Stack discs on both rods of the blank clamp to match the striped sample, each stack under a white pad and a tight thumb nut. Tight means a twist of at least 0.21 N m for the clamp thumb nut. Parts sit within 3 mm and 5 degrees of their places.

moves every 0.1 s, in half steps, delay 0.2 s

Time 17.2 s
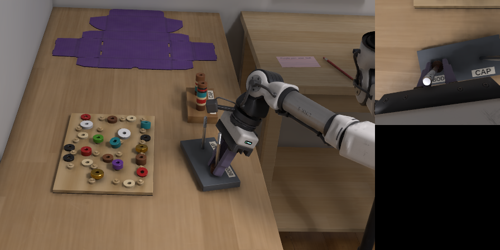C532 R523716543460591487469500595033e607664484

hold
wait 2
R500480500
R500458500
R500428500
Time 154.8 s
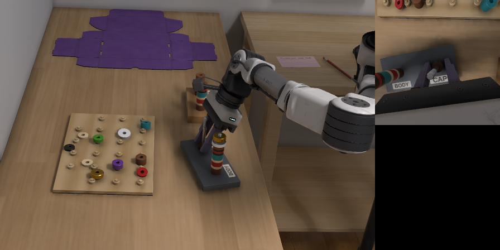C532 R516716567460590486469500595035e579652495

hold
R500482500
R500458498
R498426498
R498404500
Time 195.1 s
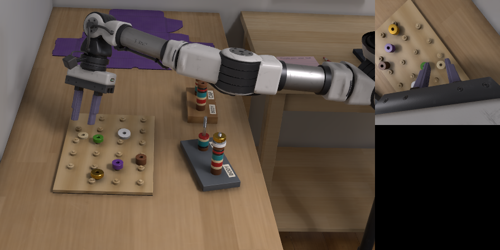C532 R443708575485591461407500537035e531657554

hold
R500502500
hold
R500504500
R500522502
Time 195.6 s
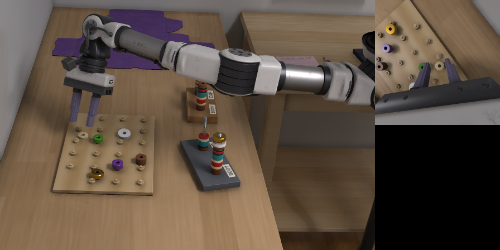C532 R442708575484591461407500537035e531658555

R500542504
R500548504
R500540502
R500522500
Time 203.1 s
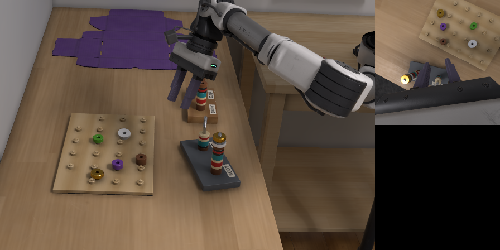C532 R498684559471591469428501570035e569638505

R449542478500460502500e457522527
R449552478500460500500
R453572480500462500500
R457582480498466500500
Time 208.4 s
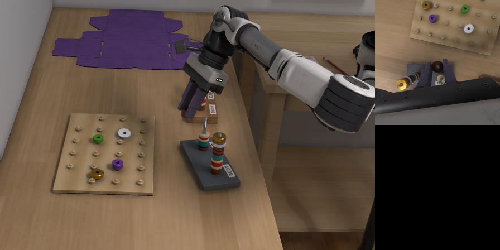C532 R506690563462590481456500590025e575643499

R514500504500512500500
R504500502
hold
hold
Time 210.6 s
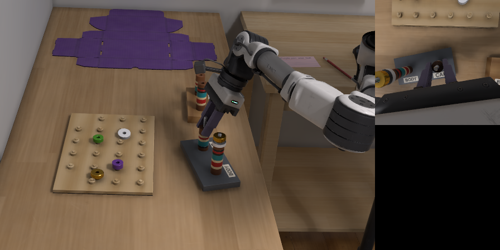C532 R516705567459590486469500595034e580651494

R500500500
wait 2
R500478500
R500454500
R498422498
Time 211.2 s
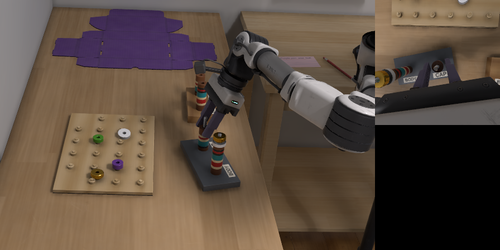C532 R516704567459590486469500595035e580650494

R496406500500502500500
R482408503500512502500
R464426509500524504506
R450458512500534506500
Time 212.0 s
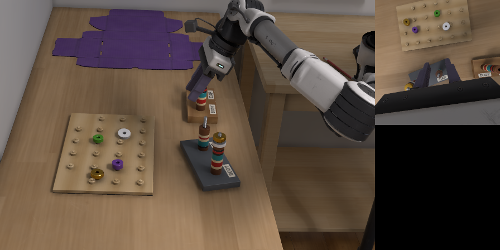C532 R504681570453588499496499600041e579647496

R443502514504540506500
R445506516504540508500
R445508516504538508500
R445512516504538508500
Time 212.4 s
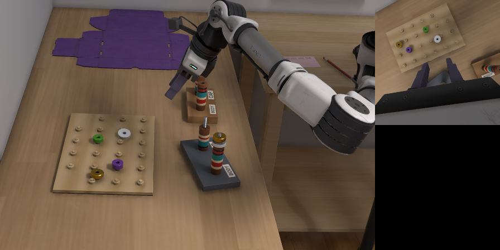C532 R493682573451586514523498597041e575654496

R445516516504538506500
R447524516504540506500
R447530516506540506500
R447540516506538506500
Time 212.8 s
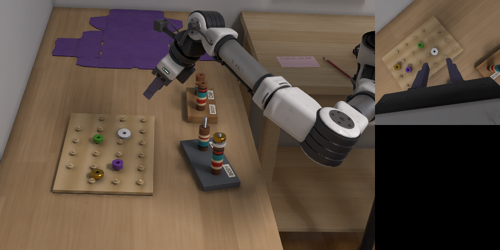C532 R483685576453584527545497589041e571660497

R449552516506538504500
R451570516506538504500
R456582512506534504500
R468574509504524504500
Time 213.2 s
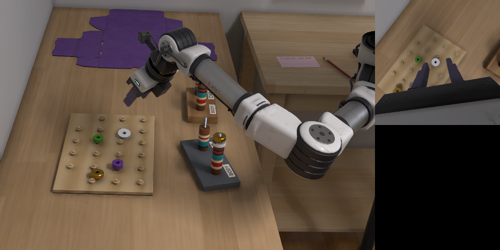C532 R473693579460582542568495573041e565671501

R480556505502516502500e489546516
R492528504
hold
R500500500
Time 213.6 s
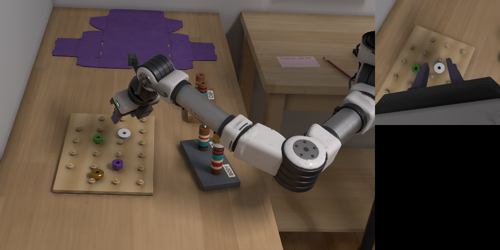C532 R467707581466580550579495561041e561682505

hold
hold
R500512500500500498500
R500524500
R500538500500500496500
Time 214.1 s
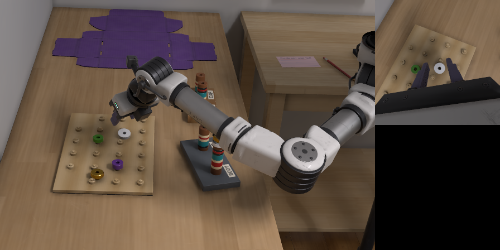C532 R467708581466580550579495561041e561684505

R502542500
R502538502
R502526502
R500514500
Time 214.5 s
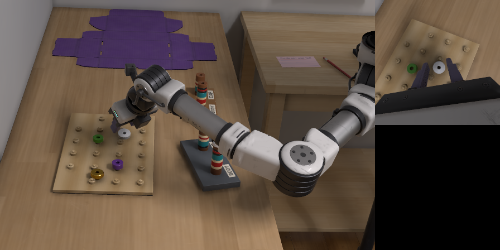C532 R467714581468580550579493561041e561686506

hold
hold
R500500500500500500483
hold
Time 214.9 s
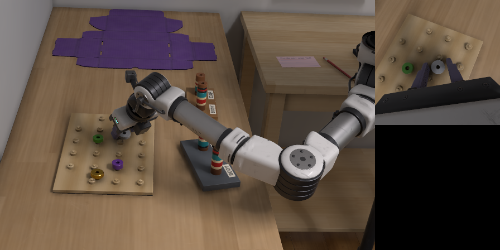C532 R467718581468580550579493561041e562688506

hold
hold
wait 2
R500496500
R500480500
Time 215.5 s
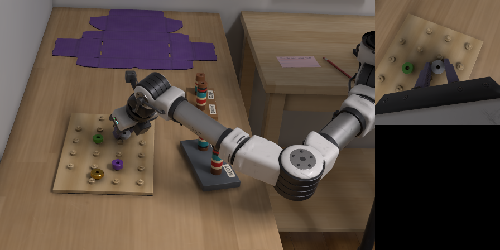C532 R467718581468580550579493561031e562688506

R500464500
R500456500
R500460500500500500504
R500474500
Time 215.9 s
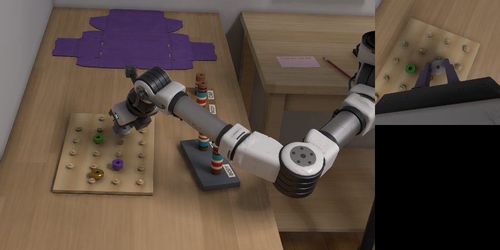C532 R467712581468580550579494561031e561685506

hold
R500498500
hold
R500500500
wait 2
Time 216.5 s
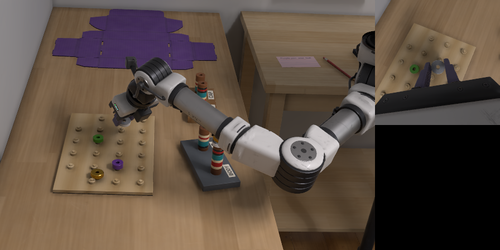C532 R467708581468580550579493561031e561683506

R508480496498494500500
R516460493498486498500
R528440487496474498500
R537438485494466496500
R543444483494462496500
R545458482494462496500
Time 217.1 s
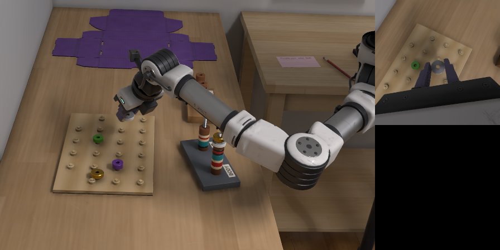C532 R470702580464581546573494568031e563678503

R547472482494462496500
R547478482494462494500
R547484482496460494500
R547490482496460494500
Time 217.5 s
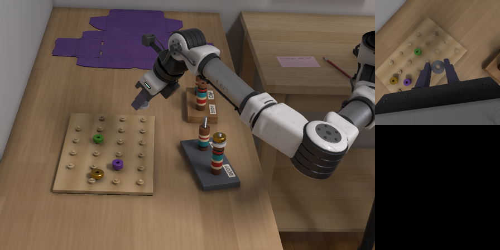C532 R480692576455584529549496587031e570666498

R547496482496460494500
R547498482496460494500
R549500482496460494500
R549502482496460494500
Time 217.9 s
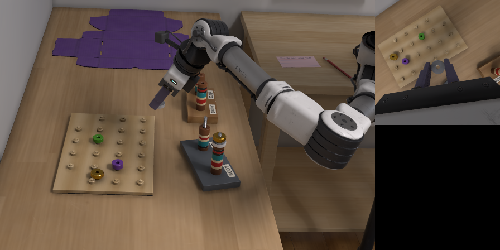C532 R488690573452586516526497596031e573660496

R549502480496460492500
R549504482498462492500
R549502482498462492500e506480502
R549502484498462492500
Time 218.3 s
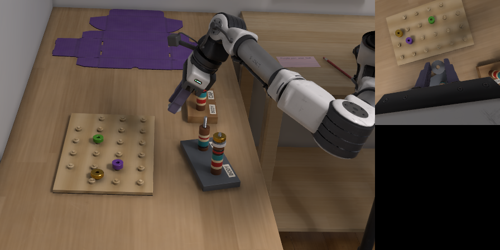C532 R499690568454589499495498600031e577652495

R541502485498468494500
R528502491498478496500
R514502494
R504500498500496498500
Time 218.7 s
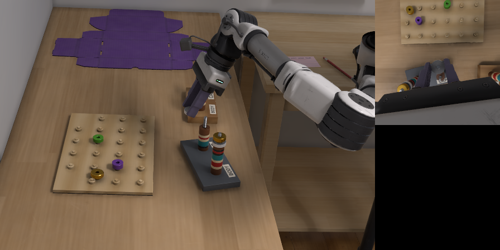C532 R508691566458590488472500596031e578649496

hold
hold
hold
R514502504
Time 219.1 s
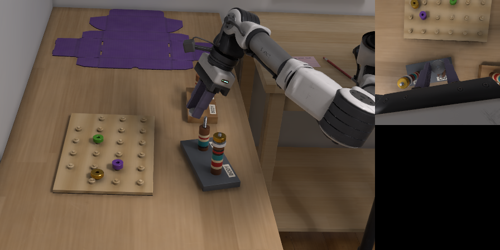C532 R509691565460591487469500595031e578649496

R530506509
R534508511
R528510509
R516512507
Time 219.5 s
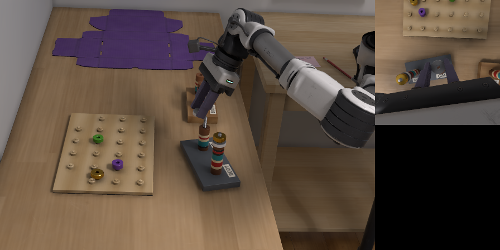C532 R513692566460591487469500595031e579649495

R506516502
R502524500
R500530500
R500528500
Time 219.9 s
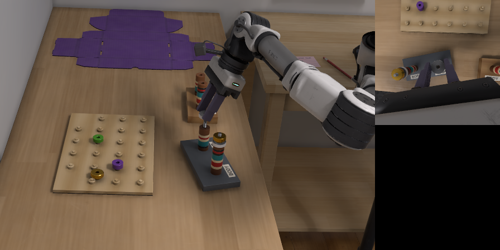C532 R515695567460591487469500595031e580650495

R500524500
R500520500
R500516500500500500514
R500508502500500500510
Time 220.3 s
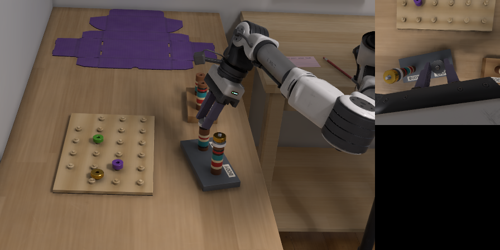C532 R515700567460591487469500595031e579652494

hold
hold
hold
hold
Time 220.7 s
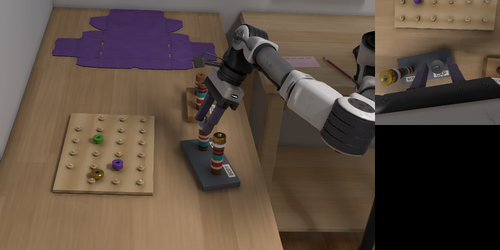C532 R515701567460591487469500595041e579652494

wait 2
R500480498
R500458498
R498428498
R492414496500496498497
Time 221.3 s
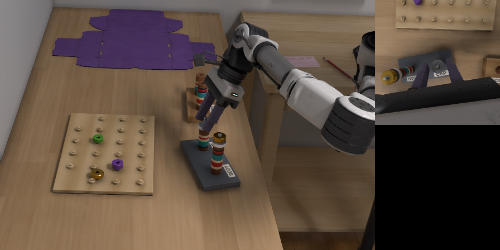C532 R515699567460591487469500595041e579652494

R467422481502488494507
R439448466504480488500
R418478455507474484500
R412496451509470482500
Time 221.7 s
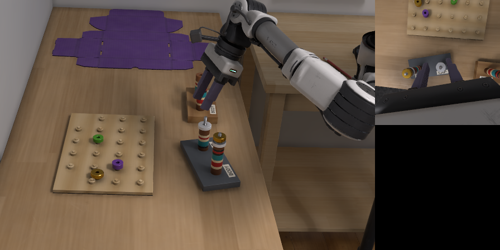C532 R512684565463592486464500593038e579645496

R410506449509470484500
R408510449509470484500
R408520453509470484500
R410528453510470486500
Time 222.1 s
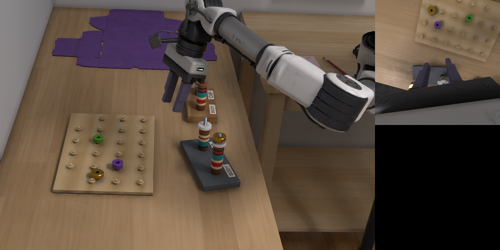C532 R492683554479597486444500583038e570644502

R414540455510472488500
R416548455510472488500
R421560459510474490500
R425568461510476492500
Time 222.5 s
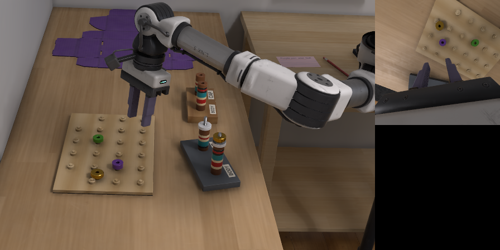C532 R477688546490599490431500572038e562647508

R431576466510478492500
R439578470508480492500
R453566476506484496500
R467548483504490498500
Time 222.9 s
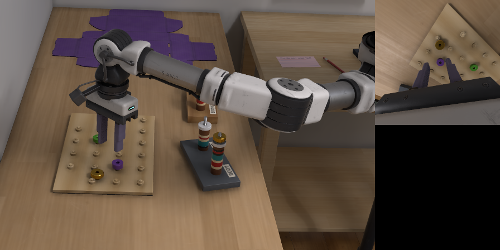C532 R463701538498600497420500560038e551655516

R482524491502494500500
hold
hold
hold
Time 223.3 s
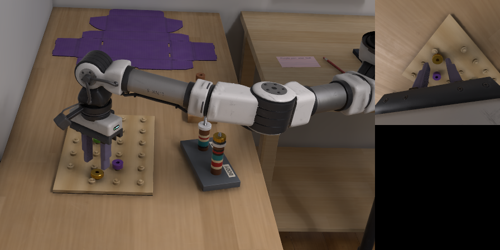C532 R457709535500600500416500554038e546660522

hold
R500520500
R502540500
R502548500
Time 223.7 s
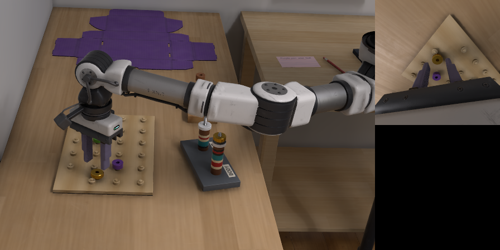C532 R457710535500600500416500554038e546661521

R500538500
R500522502
hold
hold
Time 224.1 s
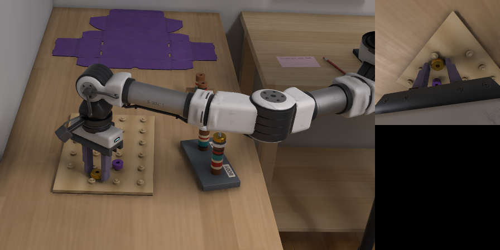C532 R457718535500600500416500554038e546664520

R500500500500502500480
hold
hold
hold
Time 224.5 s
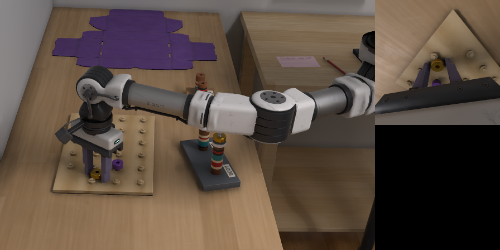C532 R457718535500600500416500555038e546665520

hold
hold
R500496500
R500480500
R500464500
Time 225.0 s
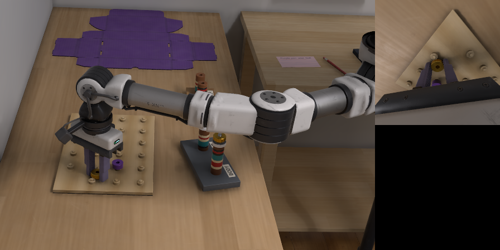C532 R457718535500600500416500555028e546665520

R500454500
R500458500
R500472500
hold
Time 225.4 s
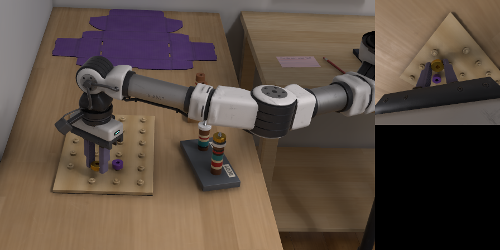C532 R457711536500600500416500555028e546661521

hold
hold
R514488506500494500500
R529476517500488498500e519494479
R551456530502480498500e529488465
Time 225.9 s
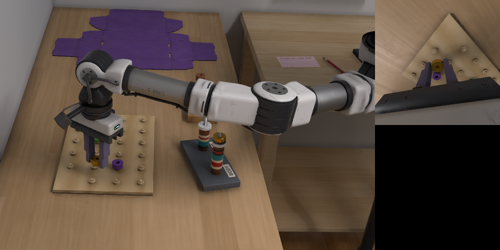C532 R457709536500600500416500555028e546660521

R565446538502476498500
R576442545504472498500
R582448547504470498500
R586456549504468498500
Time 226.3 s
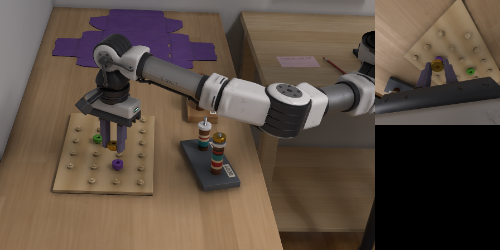C532 R468701542500600500409500542028e551658515

R588462553504466498500
R592474555504464498500
R594482555504464498500
R594492555504464498500
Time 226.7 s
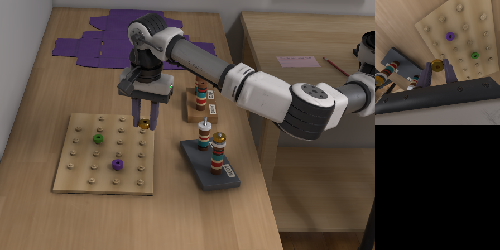C532 R487692553499600503402499518028e562652505

R594498555504464498500
R592502555504466498500
R588502553504468498500
R571502542504474498500
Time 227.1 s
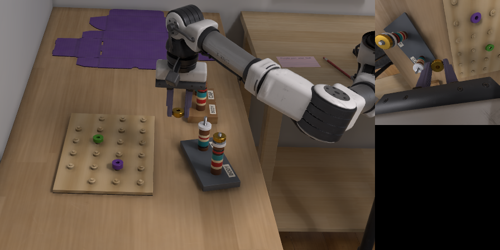C532 R505691564498600505400499493028e570649500

R551500530504480498500e514498492
R525500517
R510500506
R500500500500498500500
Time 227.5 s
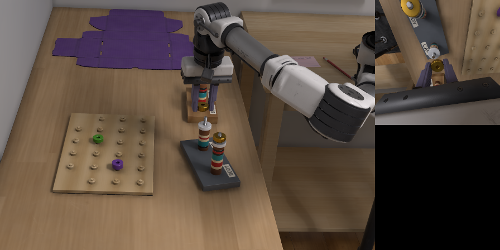C532 R516691571498600507402499479028e574648498

R500500500
hold
hold
hold
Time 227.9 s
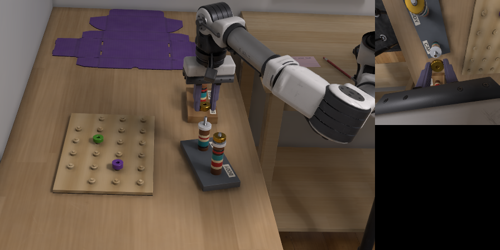C532 R516691571498600507402499479028e574648498

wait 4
R502502492
R505504484
R505506482
R504508486
R502512492
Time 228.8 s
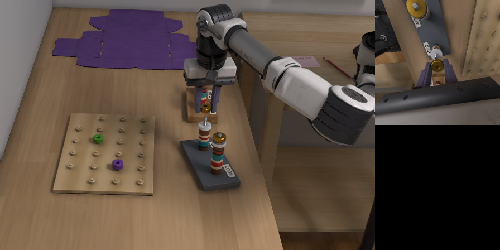C532 R517692569498600507402499479028e575649497

R502516496
R500520500
R500522500
R500520500
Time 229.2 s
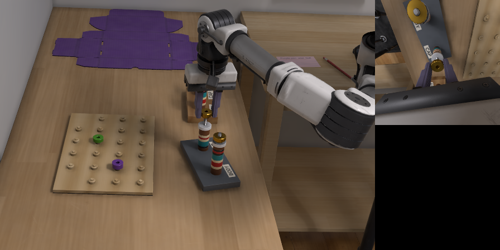C532 R517695568498600507402499479028e577650496

R500514500
hold
R500502500
hold
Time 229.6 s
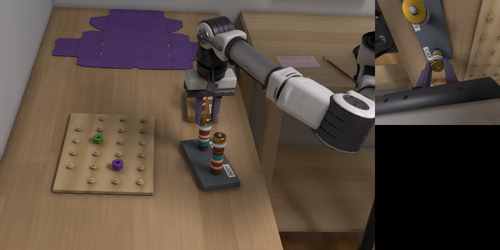C532 R517698568498600507402499479028e577652496

hold
R500500500500546504500
R500500500498590506500e492534496
R500500500498616508500
R500500500498616510500
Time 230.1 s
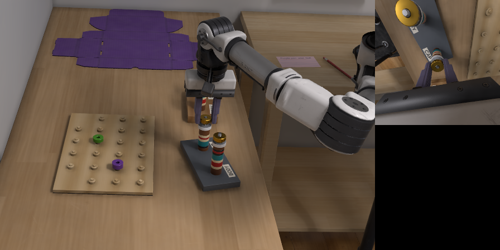C532 R517698568498600507400498507028e576654496

R500500500500616512500
R500500500500618512500
R500500500500618510500e504498498
R500500500498618510500
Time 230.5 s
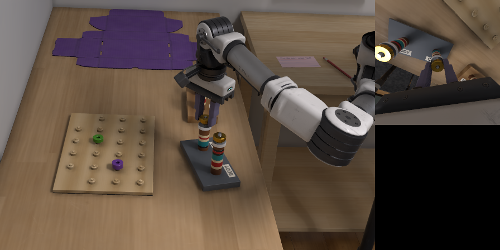C532 R517698568498600506436494577028e574661496

R500500500500616510500
R500500500500618510500e502500500
R500500500500618508500
R500500500498618510500
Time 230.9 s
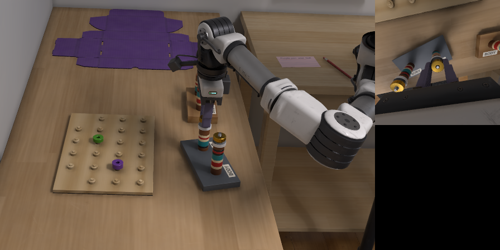C532 R517698568498600507512494599028e574661496

R500500500498616508500e500506498
R500500500498616508500e502490500
R500500500498618508500
R500500500498618510500e498510500
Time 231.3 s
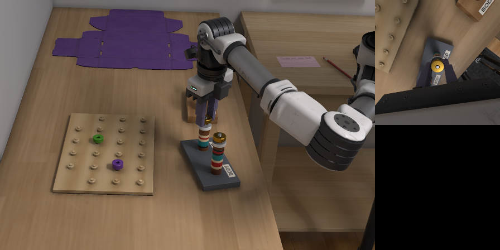C532 R517698568498600507580497560028e574660496

R500500500498618510500e504492498
R500500500498618510500
R500500500498618512500
R500500500498616512500e504496498
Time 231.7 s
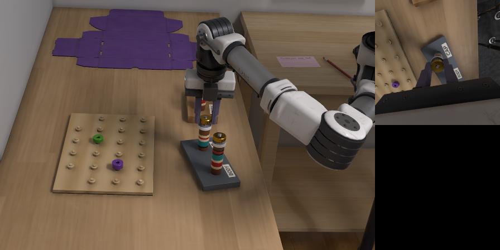C532 R517698568498600507600502493028e574661496

R500500500498616510500
R500500500498618510500e500502500
R500498500498618510500e502502498
R500498500500618510500e506488498
